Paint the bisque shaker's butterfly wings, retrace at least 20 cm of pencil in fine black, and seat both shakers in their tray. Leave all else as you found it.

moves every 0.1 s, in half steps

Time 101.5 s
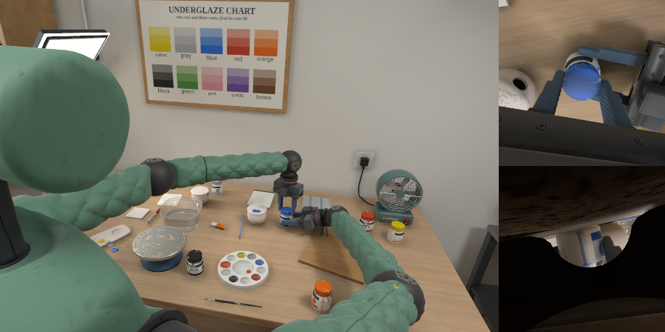C524 R536683529416533543454500411052e577637380 L537674528501600500583499444046e423608468

R498496496500496498528 L496498498500504502520
hold
hold
hold
hold
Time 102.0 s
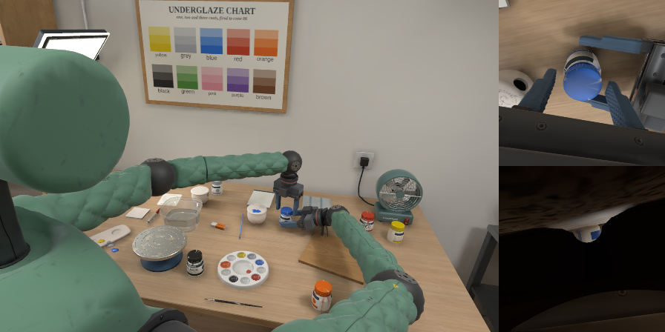C524 R536683528416534542456500410080e577636380 L537674528500600500582500442066e424608468

hold
hold
hold
hold
R502494496 L498492498
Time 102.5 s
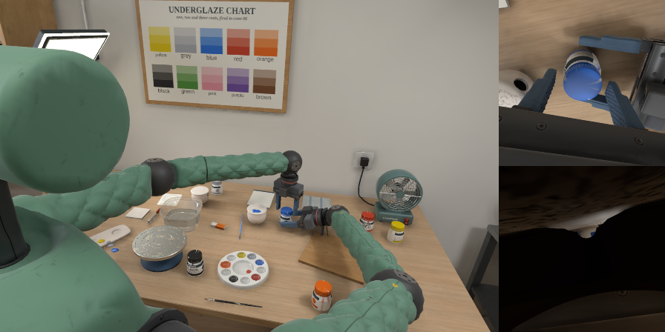C524 R536683528416534541456500410080e577636381 L537674528500600500582500442066e424608468

R510490492 L498484498
R527484485 L496464500
R545476476498500500486 L490446503
R546472462492500500500 L469448512
R532470450482498501500 L443462523
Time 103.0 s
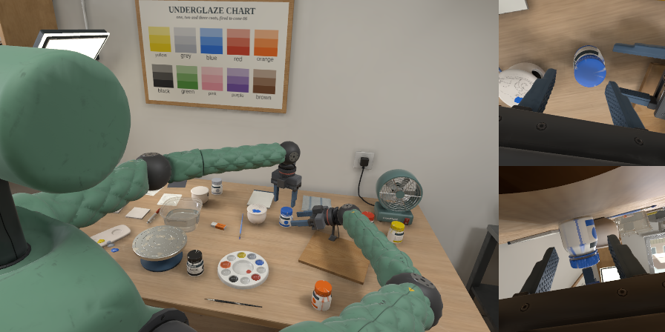C524 R545679522415535540456496410066e583634375 L533665530500600500582500442066e421604470

R499470434460498504500 L428478532e469494512
R462470416436498505500 L429490532
R441472401420502502500e534432490 L453496520
R431472395414506494500 L478498507
R429474397415512488500
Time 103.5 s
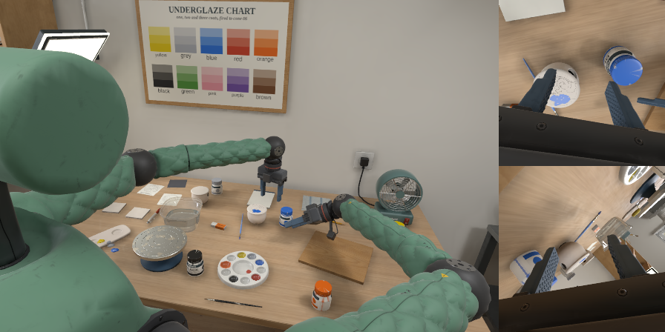C524 R534672498416553514453444432066e597617367 L521663536500600500582500442066e409603473

R423474400415518480500 L498498498
R419476406417524474500e499398524
R417476412422530468500
R416478422430536461500
R410480428436542455500
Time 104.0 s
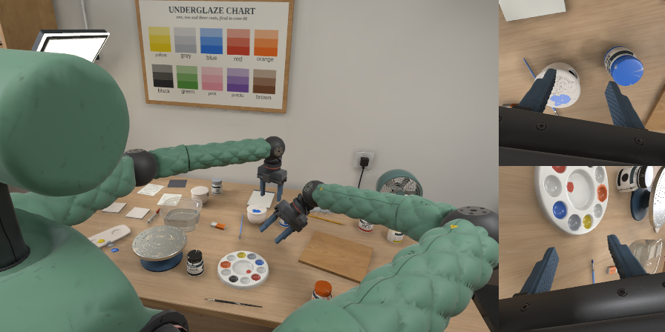C524 R512667474435575490425434498066e599588369 L521663536500600500582500442066e409603473

R405482435441548451500e439374565
R403486445451552450500e420370572
R402488455461558450500
R398490461469562449500
R402490469480562453500
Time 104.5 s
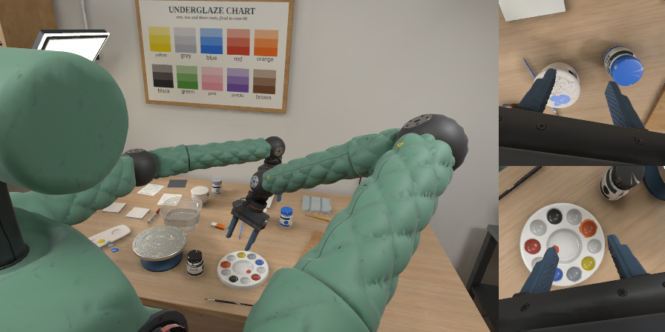C524 R486664461466593484421481559066e577549385 L521663536500600500582500442066e409603473

R405490477488562459500
R407492481494564462500
R411494484500562466500
R411494486504562468500e348438540
R419492488507558474500e383472532
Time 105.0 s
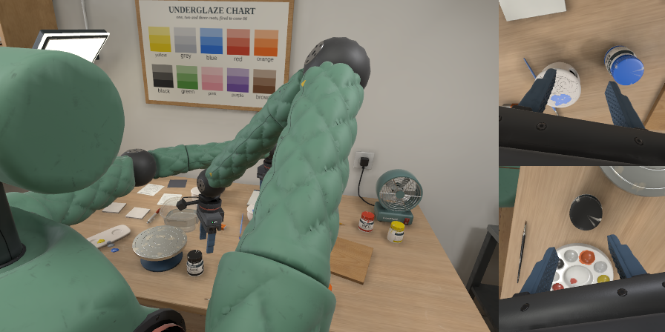C524 R462663457492600495466502594066e533519397 L520663536500600500582500442066e410603473

R429494492511552479500e393480525
R456496494507534488500e429494518
R482496495e479512513
R500496498502502500500e508520510
hold
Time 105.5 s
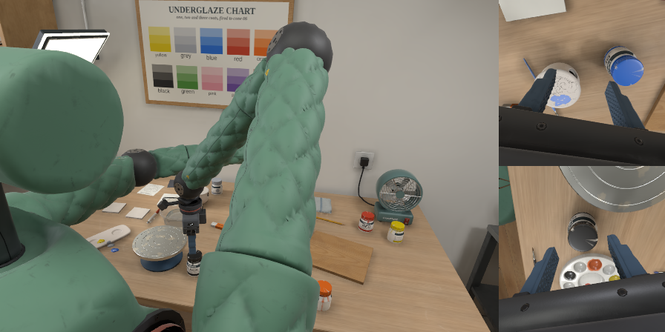C524 R454663456500600500485500599066e517513398 L521663536500600500582500442066e410603473

hold
hold
hold
hold
R502498496 L502496496
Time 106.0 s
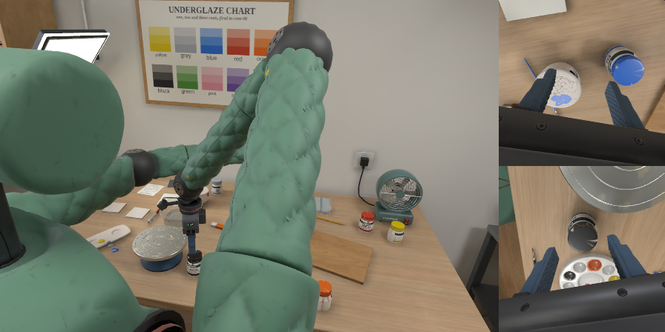C524 R454663456500600500485500599066e516513398 L520663536500600500582500442066e410603473

R502500496
hold
hold
R500500498
R502506498
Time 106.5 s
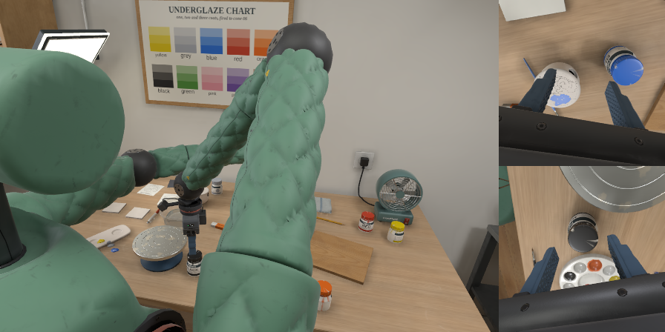C524 R454664456500600500485500599066e516513399 L521663536500600500582500442066e410603473

R504522498e523546525
R504534500e536562530
R504538500e526560531
R502534498
R500522496
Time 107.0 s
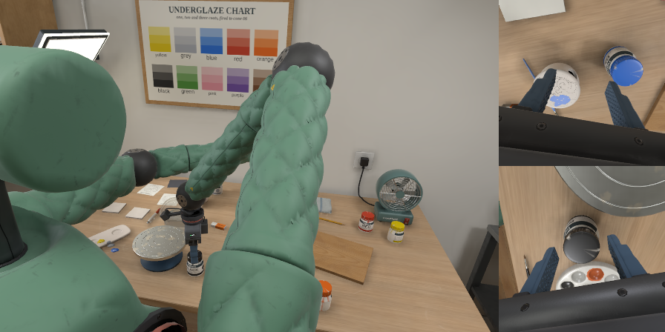C524 R455673457500600500485500599066e519521403 L521663536500600500582500442066e410603473

R498512496500500500500
R500504496
hold
R502498498500500500460
R502496498500500500460
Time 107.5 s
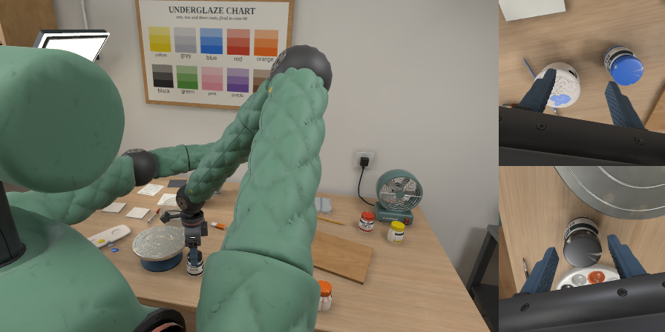C524 R455675457500600500485500599066e519523404 L521663536500600500582500442066e410603473

R500496498500500500460
R500496498500500500460
R500498498500500500460
R500498498502500500490
R500498498502500500490
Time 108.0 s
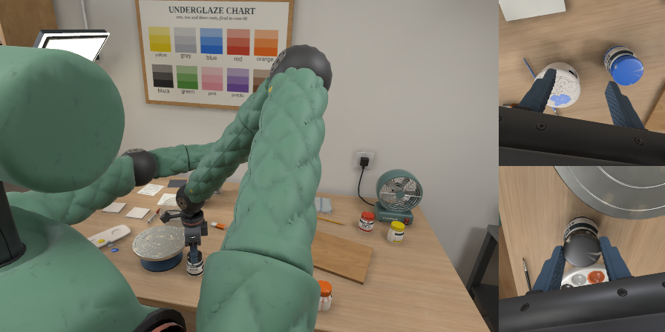C524 R455674457500600500485500599045e519522404 L521663536500600500582500442066e410603473

R500498496500500500490
hold
hold
hold
hold
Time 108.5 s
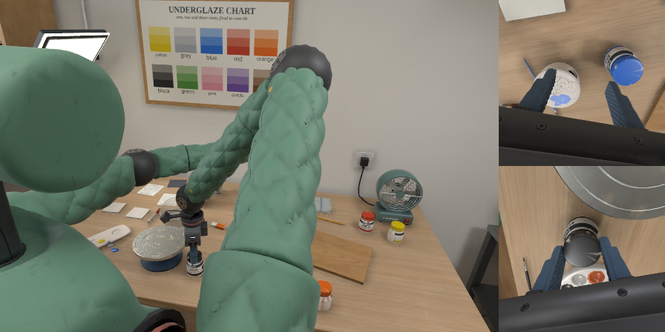C524 R455674457500600500485500599045e519522404 L521663536500600500582500442066e410603473

R500494498
R500486498
R504466500
R508442502500502500500
R516414507500504500500
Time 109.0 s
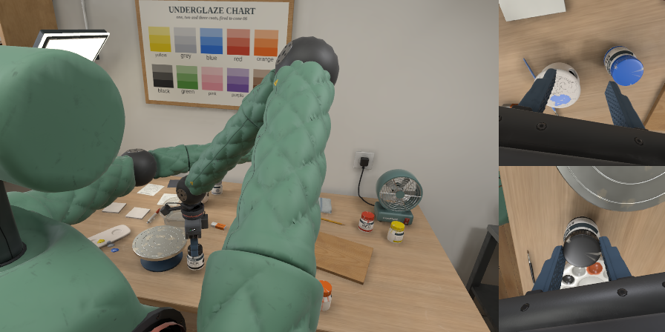C524 R456666457500600500486500599045e521519401 L521663536500600500582500442066e410603473

R525396515500506500500
R533390518500508500500
R539392524500510500500 L498496496502500500514
R550400534500512500500 L488496495504500498500
R562416541500514500500 L472494493508502494500
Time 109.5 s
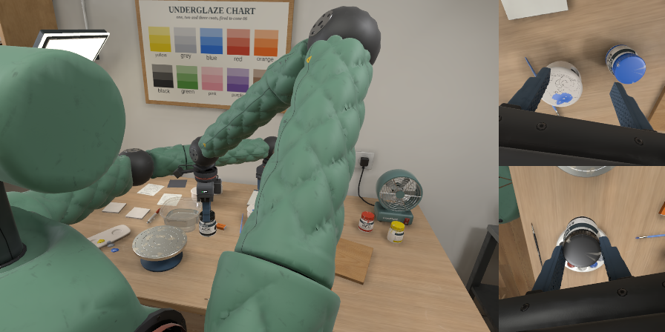C524 R467638465500600500495500600045e532507389 L519663535501600502582500442080e407603474

R575446548502518500500 L441492489515502489500e414542508
R585472556502520500500 L413488482523502483500e368552509
R595490561500522500500e571566514 L395488475531502476500e338568498
R595496563500522500500e585588520 L396488469535504474500e335560486
R603500565500524500500e577592520 L406500457543504470500
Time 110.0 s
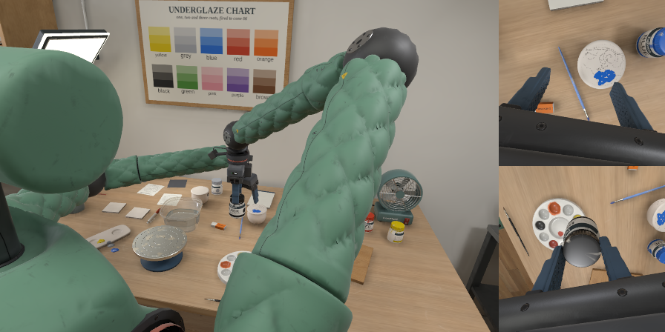C524 R491633482500600499515501599045e549515386 L494661529521593529580501440080e368614474

R601498563502524500500e551574519 L427504444548506464500
R593504559502522500500e543578522 L472516429548506460500
R591512557502522500500e537582526 L514528419548506460500
R583540552500520500500e520582535 L556538417544506464500
R568568545500516500500e512590539 L582542426538504468500
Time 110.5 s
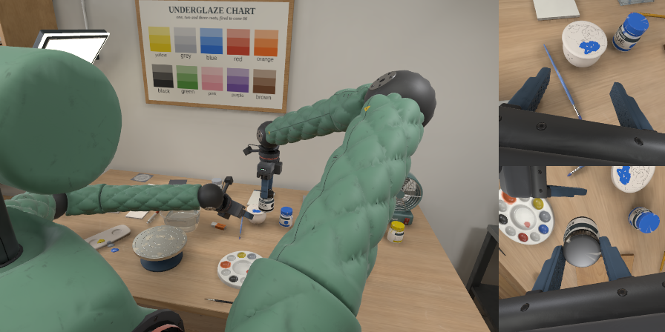C524 R515639498499600499535501594045e561531389 L495668510551561561577500436080e341630464

R552592535502512498500e516608541 L595544431533504472500
R543604528502510498500e512610539 L599542433529504475500e572612468
R531602520502508500500e498594538 L585532444525502479500e569596469
R525600515500508500500 L570528450519502483500e561578471
R514578509e495586528 L541512472511502489500
